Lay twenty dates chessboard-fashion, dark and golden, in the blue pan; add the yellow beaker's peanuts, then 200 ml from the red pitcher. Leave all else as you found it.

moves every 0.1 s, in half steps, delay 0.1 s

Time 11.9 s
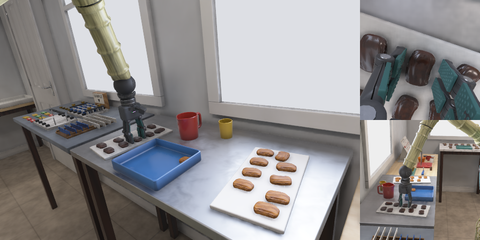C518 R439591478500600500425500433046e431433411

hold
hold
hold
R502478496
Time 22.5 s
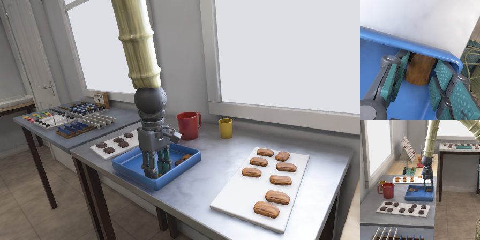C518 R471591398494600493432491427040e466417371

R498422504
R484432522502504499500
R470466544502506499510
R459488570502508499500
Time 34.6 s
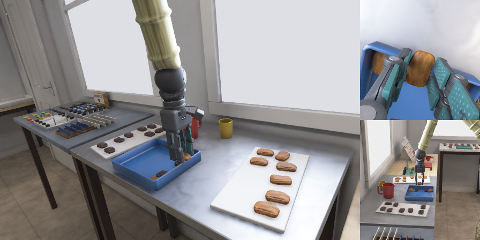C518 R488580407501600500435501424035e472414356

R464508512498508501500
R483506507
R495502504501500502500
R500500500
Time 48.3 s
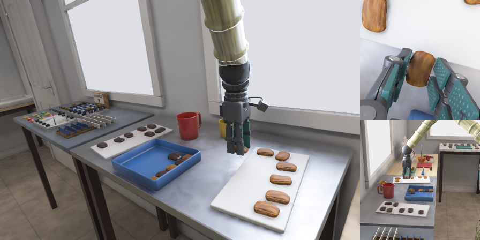C518 R532580407500600500439500421035e497434333

R402500522500504500500e466466538
R401500521500504500500e465468540
R399500522500504503500e460468547
R401500523500504503500e456470552
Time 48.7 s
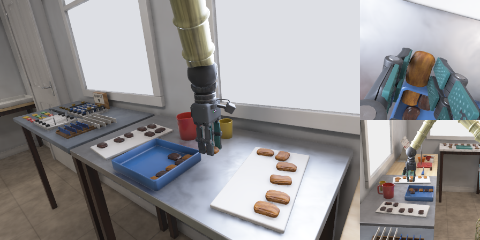C518 R511579412501600500437500423035e489426342

R399502522500504500500e455472553
R401502521500504500500e451474556
R403502519e449476555
R413502520500504503500e452482550
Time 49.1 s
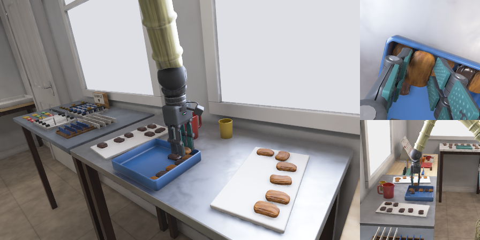C518 R489580417501600500434500425035e478419355

R427504516e459486545
R448508511501504502500e470494534
R468510506e485500523
R485506503e495502511
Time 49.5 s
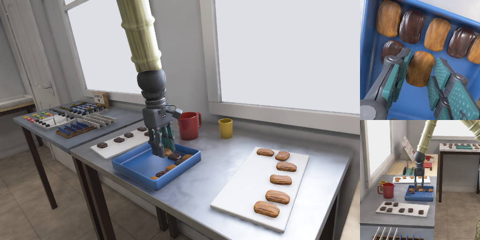C518 R475581420500600500432500427035e468415366

Re501502502
hold
hold
R500526500
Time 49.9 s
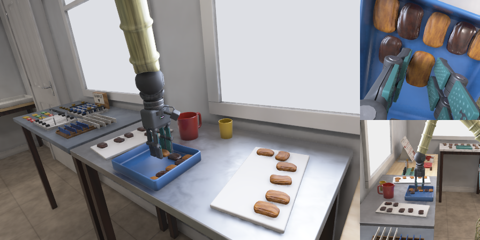C518 R474582420500600500432500427035e467416367

R500550500
R502546503
R505526506
R513510515
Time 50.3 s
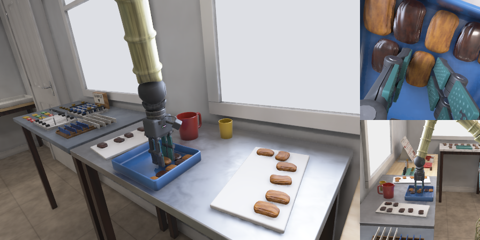C518 R474590421500600500432500427035e468421373

R523500525
R519494523504500495500
R508492511508500491500
R502492506512500489500
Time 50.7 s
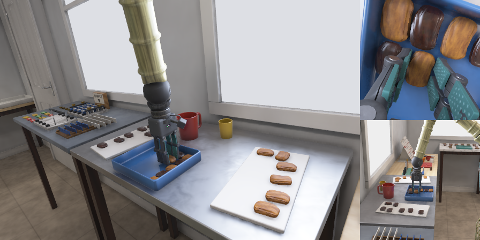C518 R478591425502600502432503427035e469423374

R505496506512500489500
R506500505507500492500
R502502503503500498504
hold
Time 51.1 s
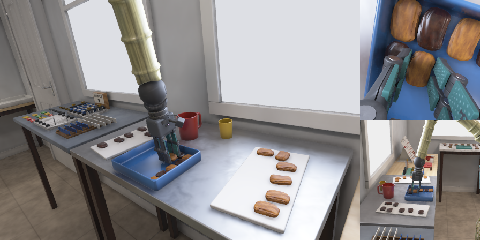C518 R479590426508599509433512427036e460420380

R499500498
hold
hold
hold
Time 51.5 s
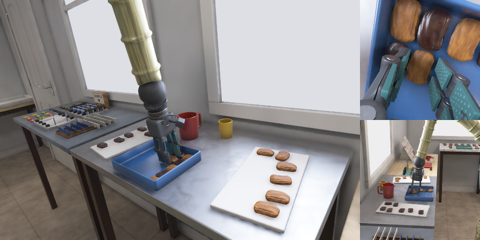C518 R479590426508599509433512427039e460420381

hold
hold
R497500500
hold
hold
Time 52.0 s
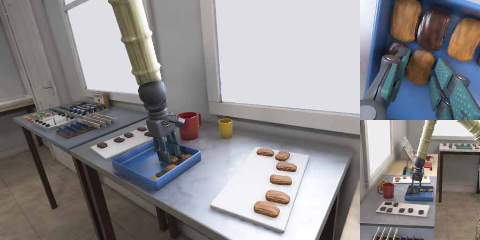C518 R479590426508599509433512427039e460420381

hold
R500464500
R496432501
R475438513498502501500
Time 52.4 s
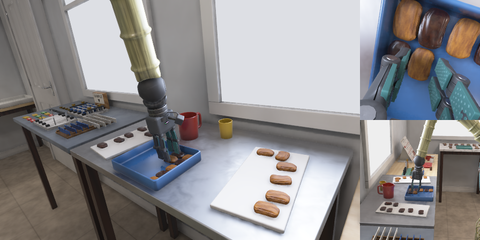C518 R479585426508599509433512427039e460418378

R450466530497502502511
R428488548497502502500
R414496558497502502500
R408498557497502502500
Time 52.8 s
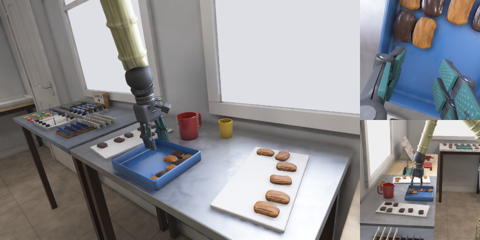C518 R467579433507600507431510428050e454412377

R407498553498504504500
R409500555
R410502556498502504500
R410502556498502504500
